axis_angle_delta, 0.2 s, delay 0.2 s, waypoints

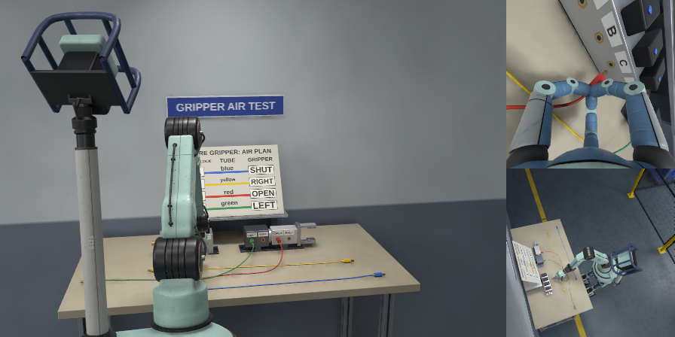R 502 -87 52, 72 -3 -69, 31 -88 36, 1, tips 0 -9 133, 5 3 130, -8 6 133. Base. Camera -1301 69 804, 95 -20 -24, -21 -98 0

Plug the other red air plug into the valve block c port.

position: 0.8 0.0 -0.4; rotation: -0.66 -0.72 -0.20 0.3; gripper: 0.0; thumb: 0.0 0.5 -0.3; index: -0.3 -0.2 -0.2; middle: 0.6 -0.5 -0.5
base: 0.0 0.0 0.0
